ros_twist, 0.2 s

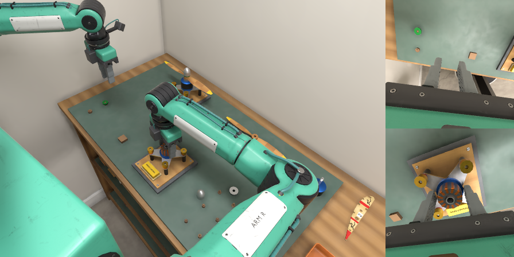R 481 70 92, 0 0 -100, -32 -95 1, 50. L 520 358 216, 0 0 -100, -15 -99 0, 29. Base. Camera 109 -305 769, 54 40 -74, 61 -79 1

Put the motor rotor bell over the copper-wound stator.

right_twist: {linear: {x: 0.002, y: -0.002, z: 0.092}, angular: {x: 0.00, y: 0.00, z: 0.00}}
right_gripper: {position: 0.050}
left_twist: {linear: {x: 0.000, y: 0.000, z: 0.000}, angular: {x: 0.00, y: 0.00, z: 0.00}}
left_gripper: {position: 0.029}
cmd_vel: {linear: {x: 0.000, y: 0.000}, angular: {z: 0.00}}
